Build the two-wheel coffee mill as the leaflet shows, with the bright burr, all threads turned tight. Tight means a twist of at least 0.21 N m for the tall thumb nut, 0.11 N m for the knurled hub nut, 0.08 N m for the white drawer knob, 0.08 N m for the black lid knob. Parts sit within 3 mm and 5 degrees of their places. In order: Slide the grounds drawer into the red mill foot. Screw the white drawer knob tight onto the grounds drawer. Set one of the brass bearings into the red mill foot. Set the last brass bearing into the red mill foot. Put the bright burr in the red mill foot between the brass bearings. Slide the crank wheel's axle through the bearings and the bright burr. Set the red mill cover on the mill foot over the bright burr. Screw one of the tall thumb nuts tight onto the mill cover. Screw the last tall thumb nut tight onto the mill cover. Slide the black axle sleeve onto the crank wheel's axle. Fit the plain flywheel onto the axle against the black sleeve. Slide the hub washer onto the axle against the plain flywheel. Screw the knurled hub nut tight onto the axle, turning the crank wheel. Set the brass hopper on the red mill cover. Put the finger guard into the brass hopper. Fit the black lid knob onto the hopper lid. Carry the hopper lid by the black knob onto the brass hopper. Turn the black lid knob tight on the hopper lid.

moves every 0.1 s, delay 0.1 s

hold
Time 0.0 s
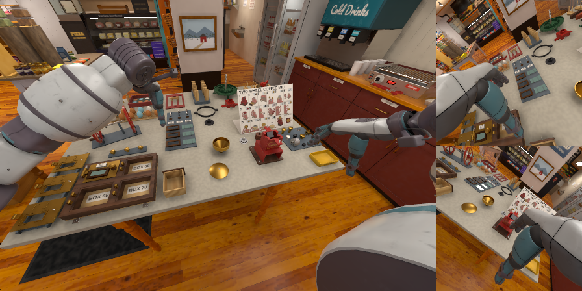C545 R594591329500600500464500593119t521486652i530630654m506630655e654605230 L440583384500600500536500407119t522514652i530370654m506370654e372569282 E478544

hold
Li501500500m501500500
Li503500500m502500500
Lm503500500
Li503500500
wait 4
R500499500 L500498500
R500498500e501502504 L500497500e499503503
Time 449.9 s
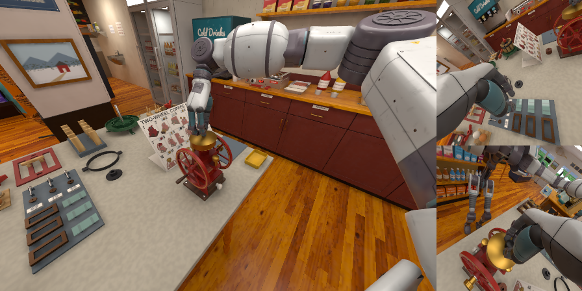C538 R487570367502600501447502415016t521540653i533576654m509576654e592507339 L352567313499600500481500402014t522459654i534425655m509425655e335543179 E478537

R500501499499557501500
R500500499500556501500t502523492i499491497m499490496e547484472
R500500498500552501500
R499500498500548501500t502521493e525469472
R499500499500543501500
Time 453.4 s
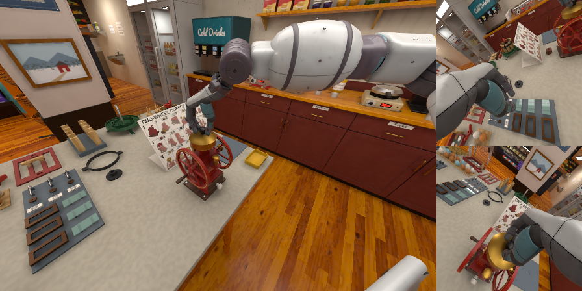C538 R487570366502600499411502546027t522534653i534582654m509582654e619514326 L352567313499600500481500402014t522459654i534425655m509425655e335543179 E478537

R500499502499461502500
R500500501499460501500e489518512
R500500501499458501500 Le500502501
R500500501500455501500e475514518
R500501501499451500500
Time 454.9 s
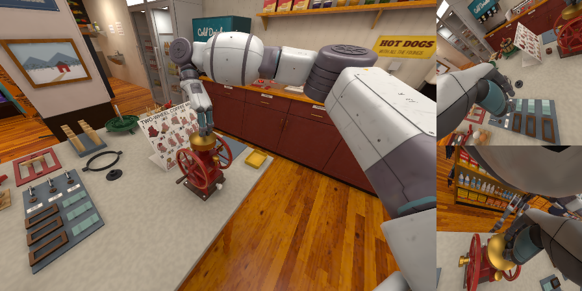C538 R487570367498600501545501411022t521535653i534579654m509577655e571516346 L352567313499600500481499402014t522459654i534425655m509425655e335543179 E478537

R500501499500527498500i500496500e513483493
R502500501500550499500t500507499i499499499m500497499
R504503501499555500500t501518496i499494498m499491497e543502492
R502501500499555500500t503527491i498490496m499486495e548498488
R501499499500555500500t504527491i498489496m499487495
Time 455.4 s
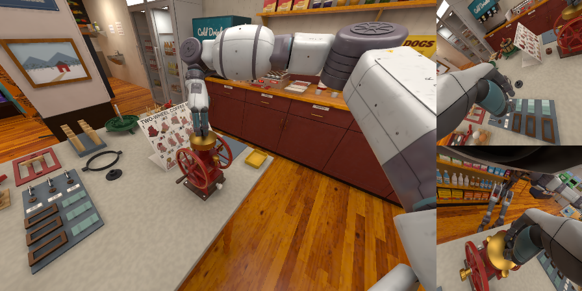C538 R487571367501600501477501403016t521539652i534575654m509576654e583511342 L352567313499600500481499402014t522459654i534425655m509425655e335543178 E478537

R500499498500555500500i498488496m499485494e553497482
R500498498500556501500e554494478
R500498499500556502500t503525491e551490475
R500498499500555502500t503524492m500488495e547487473
R500498499500551502500t502522492i498490496e538481473
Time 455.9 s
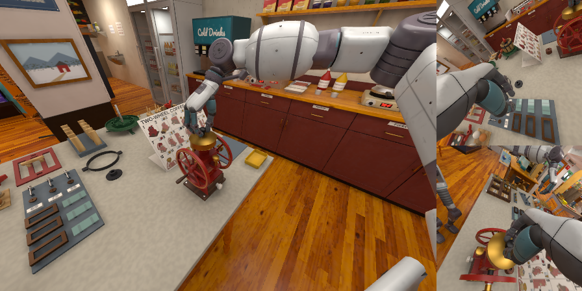C538 R487570367503600500408502461015t521540652i533575654m509575654e607507331 L352567313499600500481500402014t522459654i534425655m509425655e335543179 E478537

R500498499500547502500t502521493i498490497
R499498499500542501500t502520493i498491497m499489495e516468476
R499498498500538501500t502520494i499491497
R499498498500535501500t502519494m499489496e498456477
R499498499501534501500e493457479
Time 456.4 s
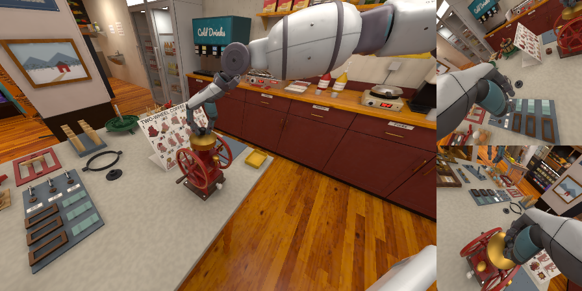C538 R487570366501600498405502530015t521539652i534575654m509575654e613491320 L352567313499600500481499402014t522459654i534425655m509425655e335543179 E478537

R499498499501532500500i498492497e491468485
R499499499500531500500e494485494
R499499499500531500500t501518495m500490496e496498501
R499499500500534500500e496507508
R499499500501537499500e492515515
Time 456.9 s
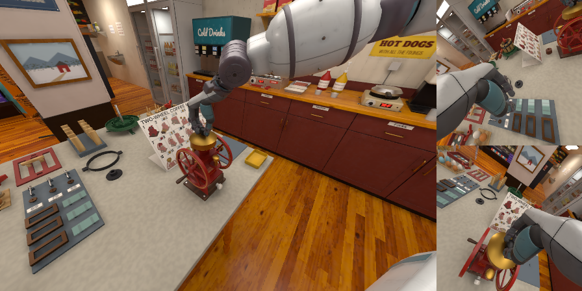C538 R487571366500600498435502576015t521539653i533575654m509575654e610484318 L352567313499600500481499402014t522459654i534425655m509425655e335543179 E478537

R498499500501540499500e487522522
R498499500501546499500e477527529
R498499500501552500500t501513496i499494498m499492496e466528533
R499499501501555499500t500504499i500498500m500497499
R498499501500551499500t500499500i500501500m500501500
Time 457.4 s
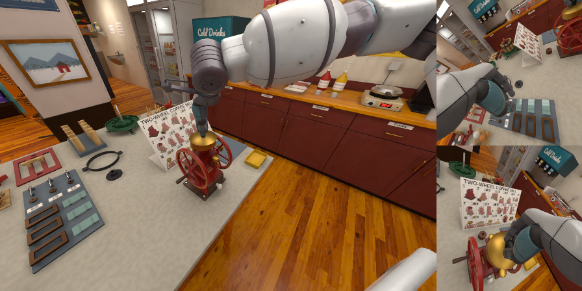C538 R486571367498600498500502600016t521539653i533575654m509575654e603494328 L352567313499600500481499402014t522459654i534425655m509425655e335543179 E478537

R498499500501534498500
R499499499501515499500i500501500m500501500
Rt501500500i500501500m500501500
Rt501497500i500503500m500502500
Rt500496500i500504500m500503500
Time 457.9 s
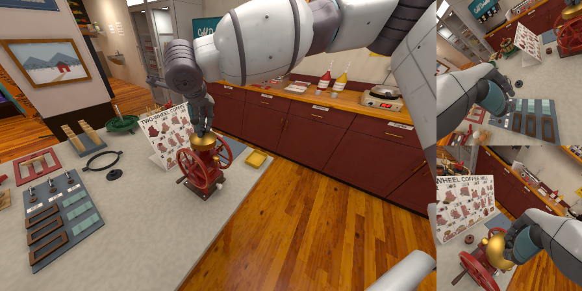C538 R486570367498600499539501592021t521536653i534578654m509578655e588492333 L352567313499600500481499402014t522459654i534425655m509425655e335543179 E478537

Ri499504500
Rt500499500i500502500m500503500
R499500500500488500500
R500500500500467500500e535513493
R502500499500451501500
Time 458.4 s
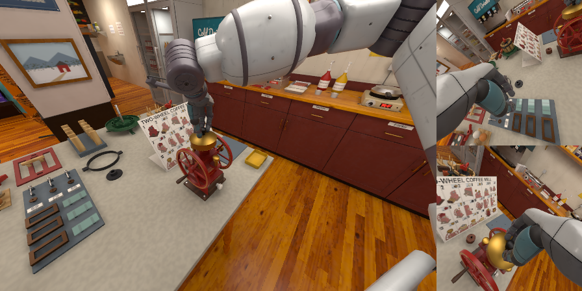C538 R486570367500600499521501598027t521534653i533581654m509582655e594494332 L352567313500600500481500402014t522459654i534425655m509425655e336543179 E478537

R503499499500446501500e558527486
R503498500500447502500
R501498500500451502500e542526487
R500499500500455502500i500501500
R499499501500458502500e523520493
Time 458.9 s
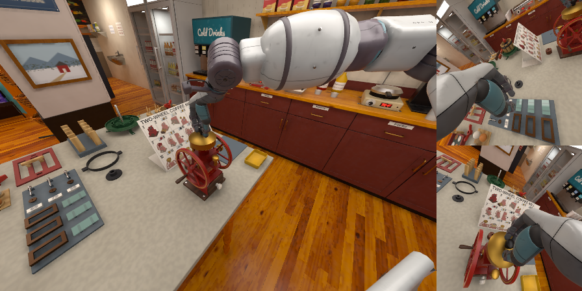C538 R486570366502600499439502579027t521534653i533582654m509582655e615506326 L352567313499600500481500402014t522459654i534425655m509425655e335543179 E478537

R500500501500460502500
R501499501499462502500
R501499501499462502500e505518503
R501499502499462502500
R500500502500461501500
